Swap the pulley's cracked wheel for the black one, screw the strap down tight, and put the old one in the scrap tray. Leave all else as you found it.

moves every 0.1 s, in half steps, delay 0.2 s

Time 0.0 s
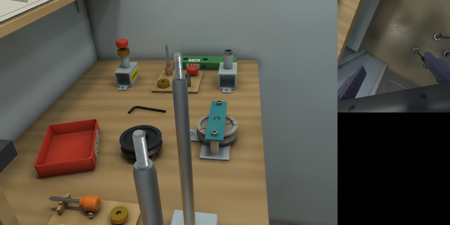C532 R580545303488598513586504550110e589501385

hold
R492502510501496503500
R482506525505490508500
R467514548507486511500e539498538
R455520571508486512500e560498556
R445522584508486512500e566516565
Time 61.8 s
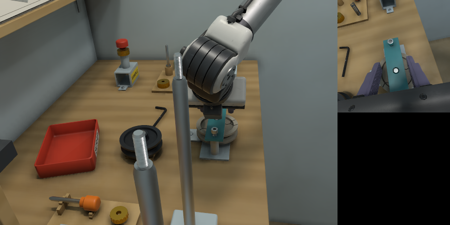C532 R514588397515572568598500479047e571512411

R500508500
hold
hold
R502500501500500500494
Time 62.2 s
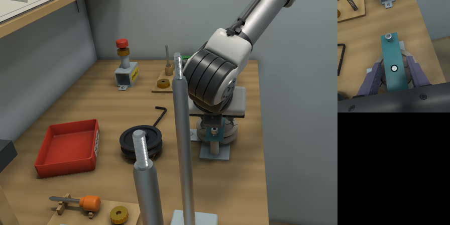C532 R514592397514572568598500479047e570515411

hold
hold
hold
R500500500500500500494
hold
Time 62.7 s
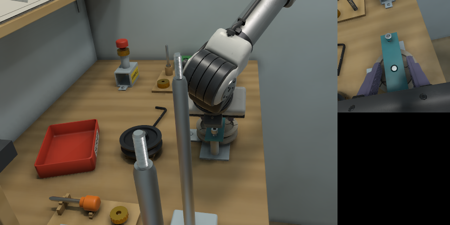C532 R514592397514572568598500479042e570515411

R500500500500500500494
hold
hold
R500496500
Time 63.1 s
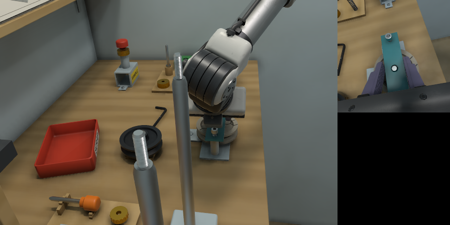C532 R514592397514572568598500479036e570515411

R500492500
R500486500
R500484500
R500488500
R498492499
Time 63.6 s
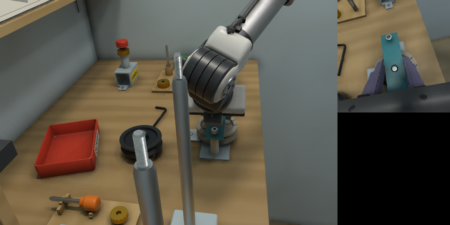C532 R514591397514572568598500479036e570514411

hold
hold
hold
R500496500500500500490e501492498
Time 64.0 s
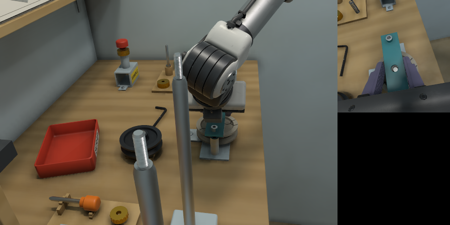C532 R514589397514572568598500479036e571513411

R501490498500498500500e500488496
R495484492500484500500e505480498
R489480483500470500500
R486482475500462500500
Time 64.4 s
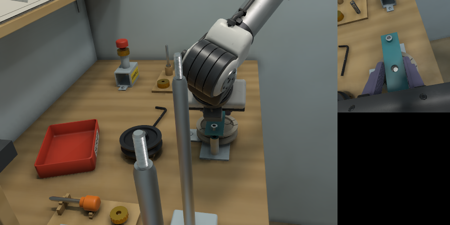C532 R514588397513572568598500481036e571512410

R486486469500460500500
R485492467500460500500
R483494466500460500500
R483494466500460500500e505482498
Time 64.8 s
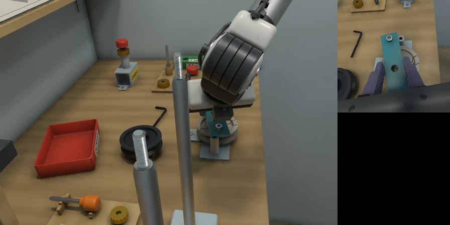C532 R511585392495572569600500508036e572508410

R483496466500460500500e507480498
R485498465500460500500e509494505
R485500465500460500500e511518517
R483500464499460502500e511520517
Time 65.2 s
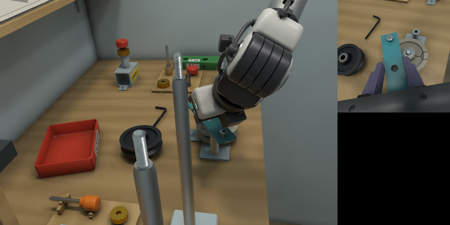C532 R508585385476572565593499536036e574505410

R484500462499460502500
R484500462500460500500
R486502463500460500500
R486506463500462500500
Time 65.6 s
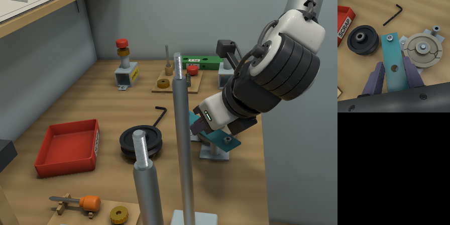C532 R504585377458572555580500561036e576507413

R486508463500462500500
R488510464500460500500
R489514466499460502500
R490520469499460502500e515502512
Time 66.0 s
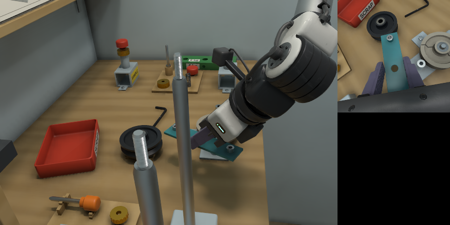C532 R501586370445572542560499580036e577507414

R491526473500460500500
R493530478500460500500
R497536484498462499500
R499548491498476499500
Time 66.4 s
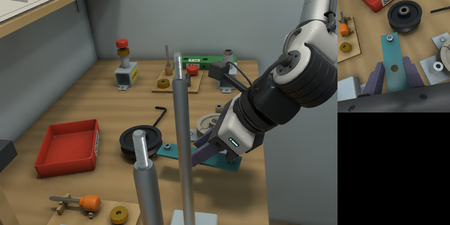C532 R499591364435572525535499594036e580508417

R501556498
R501550498
R501532498
R502516501
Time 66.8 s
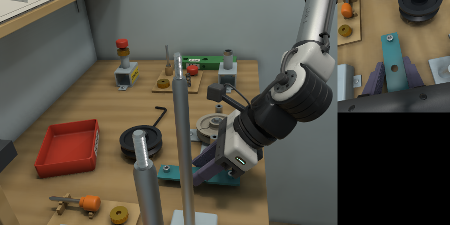C532 R499601362432572515521500598036e582514420

R500506500500500500518
hold
hold
R500504500
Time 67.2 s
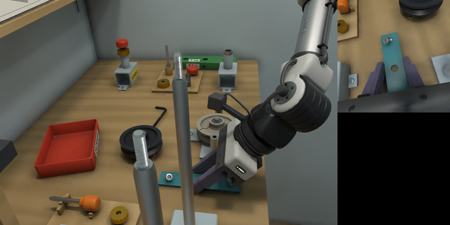C532 R499604362432572515521499598036e581518420

hold
hold
hold
hold
R499492497
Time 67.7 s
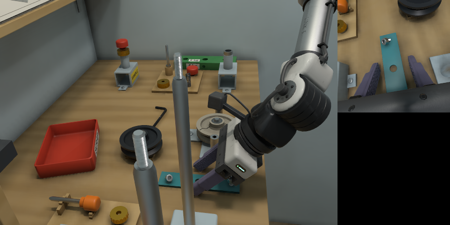C532 R499604362432572515521499598053e581518420

R498476499500500500503
R500456500500500500503
R502440505500500500503
R508430520500504500503e538458512
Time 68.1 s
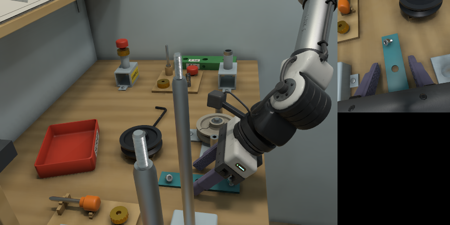C532 R498602362432572515521500598054e581516420

R515428540500508500503e556470523
R523446564500510500495e571482533
R530466581500510500500e585508542
R534486592500510500500e591518542
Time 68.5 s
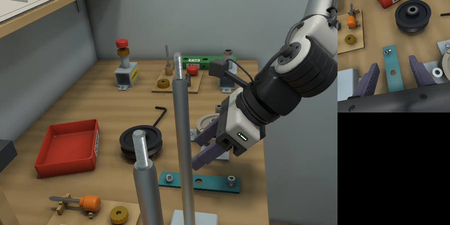C532 R500589366433572517524500597057e589508422

R536496592500510500505e588506533
R533500585500512500500
R528504574500512500500
R522510557500510500500
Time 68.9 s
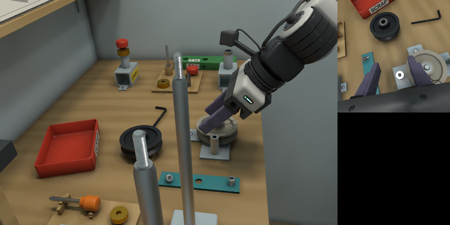C532 R507584384434572521530500595052e606509430

R515512540500510500500
R508508520
hold
hold
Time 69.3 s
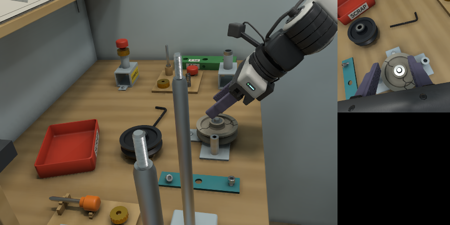C532 R512586396436572526537500593052e616509432

hold
R498506499
R498516499
R498526499
R501530498
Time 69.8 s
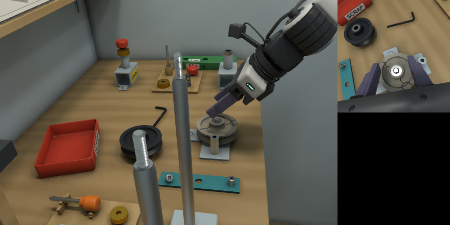C532 R512586397436572527538500592052e616510432

R501530498
R501528498
R500520500
hold
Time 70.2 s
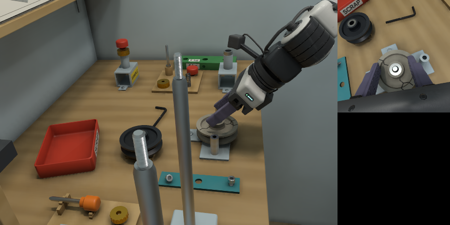C532 R512592396436572527538500592052e614514433

hold
R500498500500500500460
R500500500500500500460
R500500500500500500460
hold
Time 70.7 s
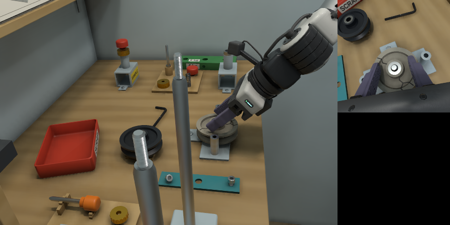C532 R512594397436572527538500592052e614516433

R500500500500500500462
hold
hold
R500494500
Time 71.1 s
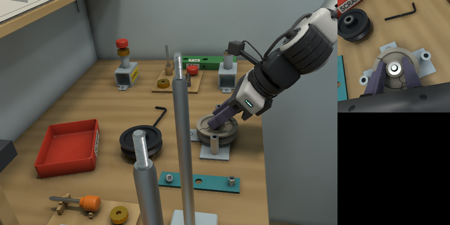C532 R512594397436572527538500592031e614516433

R500490500
R500480500
R500476500
R500482500
hold
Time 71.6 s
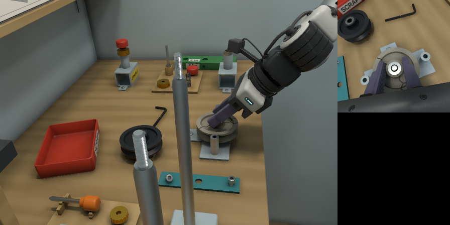C532 R512593397436572527538500592031e614515433

hold
hold
R501498498
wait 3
R500486500
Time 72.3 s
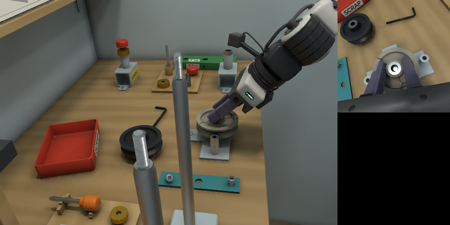C532 R512590396436572527538500592031e615513433

R500472500
R500452500
R494442500e513474494
R462438499500498500500e491494497
R426448498500496500500
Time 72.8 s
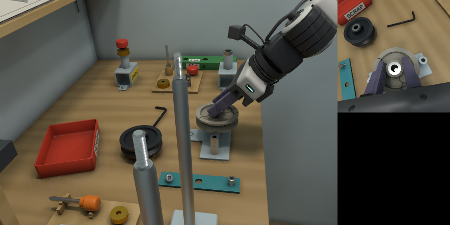C532 R512585396436572527538500592031e616509432

R400468495500494500500
R388488492500494500500
R383500493500494500500
R383502493502494501500
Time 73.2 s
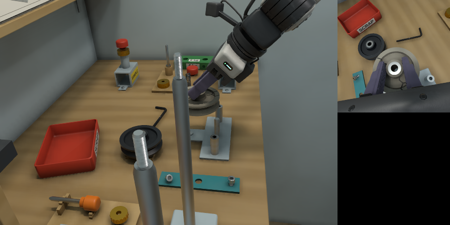C532 R499575396436572525536500593031e609507430

R383502493501494503500
R383504493499494502500
R384504496499494502500
R385504494502492501500e418528450
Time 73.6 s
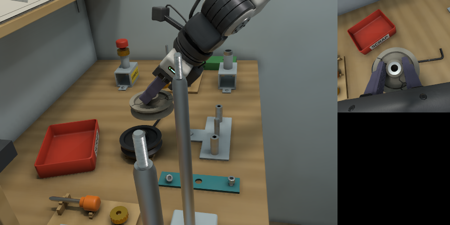C532 R475575394435573522532500595031e590512424

R383504493502492501500e417526442
R383506493501494503500e417532435
R391514494501494503500
R406526495501494503500
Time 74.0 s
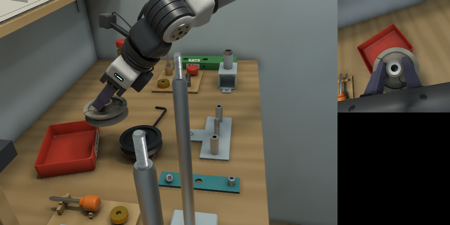C532 R451576393434573519527500596031e573518414

R435534497502494501500
R464536499502494501500
R487524501
hold
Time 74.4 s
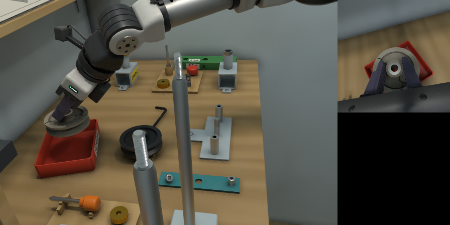C532 R432581392433573516523500597031e559527401

hold
hold
R501506498
R502514494
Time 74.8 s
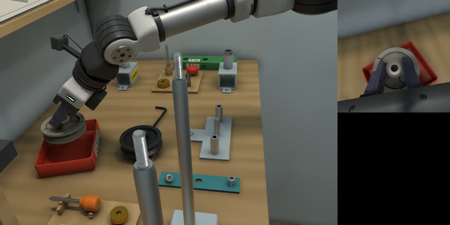C532 R430584392433572515522499598031e558529400

R502524494
R503530497
R503536499
R503536499e498514499
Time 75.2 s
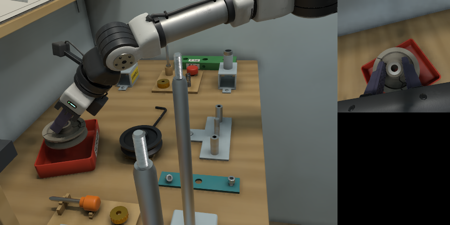C532 R431587391433572515522499598031e558531400

R501532498e497508497
R500522500
R500510500
R500506500498500499521
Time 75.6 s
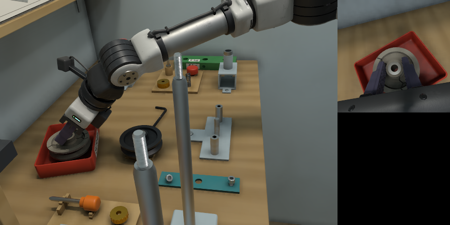C532 R431595391433572516522499598031e558534399

hold
hold
hold
hold
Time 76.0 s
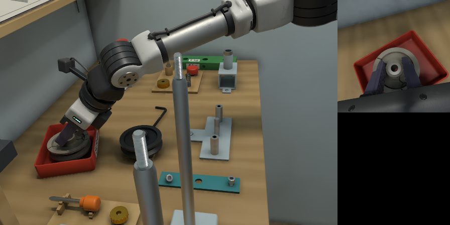C532 R431595391432572515522500598031e557534399

hold
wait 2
R501490503
R504476501
R522456499
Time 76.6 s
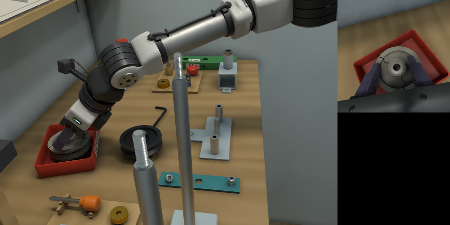C532 R431595391433572515521500598052e557534399

R546448498501502503500
R575454498
R595472497500502500500
R606486497500502500500e573458563
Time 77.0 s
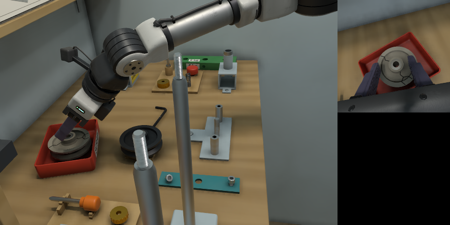C532 R435588391432572516522500598052e561529404

R608494495500504500500e573466557
R605500494e569474549
R593506496498502499500e560484539
R569508498500502500500
